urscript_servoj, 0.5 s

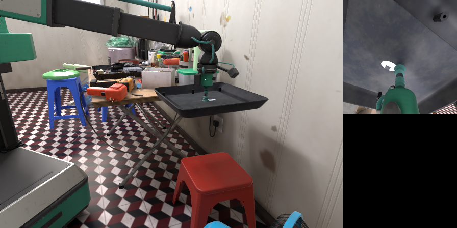R joints -27 79 158 158 0 -79 27, 743 358 548, 0 0 -100, 0 -100 0, 0. Torso joints 396. Camera 938 -361 772, -39 85 -35, 91 41 0
servoj([-0.4770, 1.3749, 0.158, 0.158, -0.0014, -1.3767, 0.4776])
rq_move(255)
set_torso([0.396])

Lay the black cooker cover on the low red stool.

servoj([-0.4982, 1.2588, 0.196, 0.196, -0.0003, -1.2585, 0.4981])
